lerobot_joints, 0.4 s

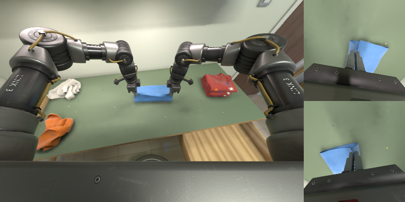R joints 94 17 -107 87 -70 6 69, 560 -128 854, 0 7 -100, -100 -2 0, 4. L joints 96 14 -110 87 -68 8 75, 557 108 861, 1 -7 -100, 100 2 0, 4. Torso joints 698. Base. Head 0 54. Camera 123 0 1384, 58 0 -81, 0 -100 0
{"right_j1.pos": 94.0, "right_j2.pos": 17.0, "right_j3.pos": -107.4, "right_j4.pos": 86.6, "right_j5.pos": -70.2, "right_j6.pos": 6.2, "right_j7.pos": 68.7, "right_grip.pos": 4, "left_j1.pos": 96.4, "left_j2.pos": 14.2, "left_j3.pos": -110.1, "left_j4.pos": 87.1, "left_j5.pos": -67.7, "left_j6.pos": 8.0, "left_j7.pos": 74.8, "left_grip.pos": 4, "t1.pos": 698.1, "forward.pos": 0.0, "left.pos": 0.0, "turn_left.pos": 0.0, "pan.pos": 0.1, "tilt.pos": 54.5}

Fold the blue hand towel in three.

{"right_j1.pos": 93.0, "right_j2.pos": 10.6, "right_j3.pos": -111.1, "right_j4.pos": 67.7, "right_j5.pos": -69.4, "right_j6.pos": 13.4, "right_j7.pos": 58.2, "right_grip.pos": 2, "left_j1.pos": 94.9, "left_j2.pos": 7.6, "left_j3.pos": -114.8, "left_j4.pos": 66.3, "left_j5.pos": -66.1, "left_j6.pos": 16.4, "left_j7.pos": 61.8, "left_grip.pos": 1, "t1.pos": 703.4, "forward.pos": 0.0, "left.pos": 0.0, "turn_left.pos": 0.0, "pan.pos": 0.2, "tilt.pos": 54.4}
